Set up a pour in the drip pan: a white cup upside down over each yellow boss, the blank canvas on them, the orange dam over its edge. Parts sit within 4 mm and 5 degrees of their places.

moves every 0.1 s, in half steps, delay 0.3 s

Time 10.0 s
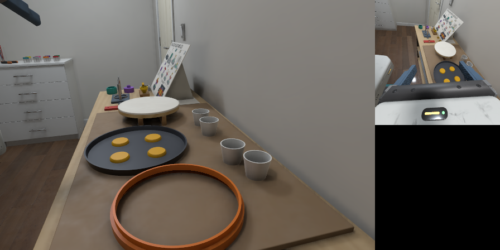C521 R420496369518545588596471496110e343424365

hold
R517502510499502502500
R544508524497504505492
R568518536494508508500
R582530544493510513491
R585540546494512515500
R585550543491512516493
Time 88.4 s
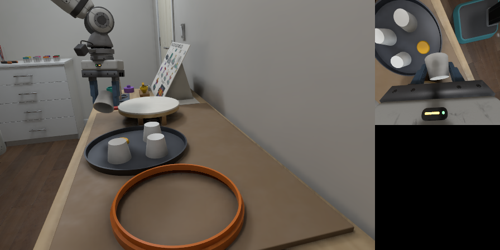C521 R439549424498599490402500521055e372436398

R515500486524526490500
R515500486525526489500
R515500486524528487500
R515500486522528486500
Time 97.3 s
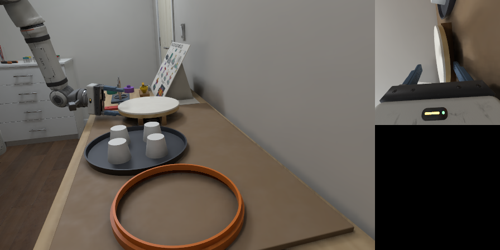C521 R441559467599512493488599500081e368463447

hold
hold
R500500500501500498460
R500500500501500498460
R500500500500500500460
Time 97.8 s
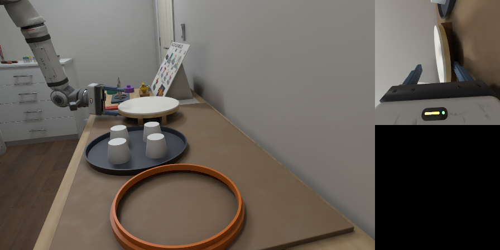C521 R441559468599512493488599500081e368463447

R500498500500500500460
R500498500500500500460
R500500500500500500460
R500500500500500500460
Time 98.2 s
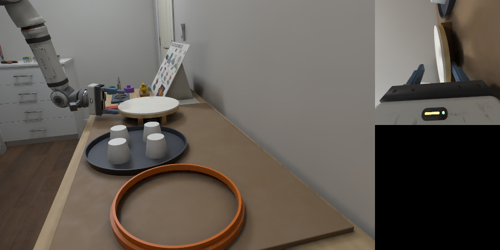C521 R441559468599511493489599501064e368464447

R500498500500500500460
R500498500500500500467
hold
hold
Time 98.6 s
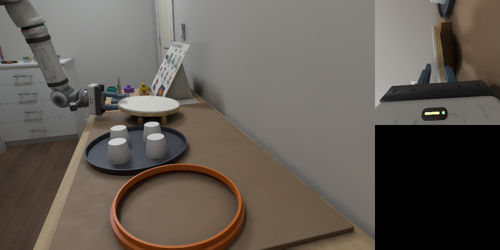C521 R441559468599511493489599501028e368464447

hold
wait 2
R498474499
R498446496500502500500
R500432483501510498500
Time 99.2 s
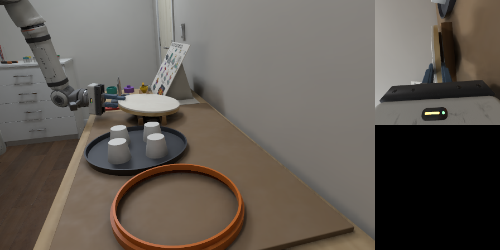C521 R441559468599512493488599500018e368463447

R502436470502518497500
R504454461501524496500
R503468455500528497500
R505480452500530500500
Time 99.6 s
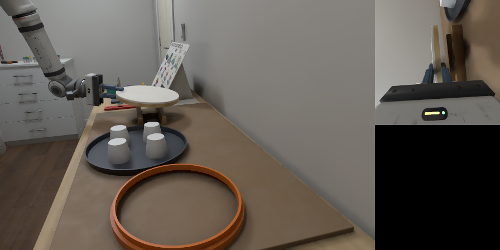C521 R441548465598513488487599502018e365456442

R507486449501530498500
R510490448500530497500
R511492451500530497500
R509494450501530498500
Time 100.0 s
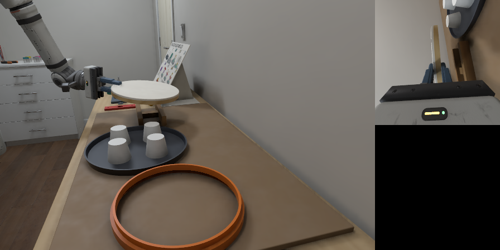C521 R442542454593513465488599505018e364452438

R510496448500530500500
R513498448498530499500
R513498448498530499500
R512498449501528498500
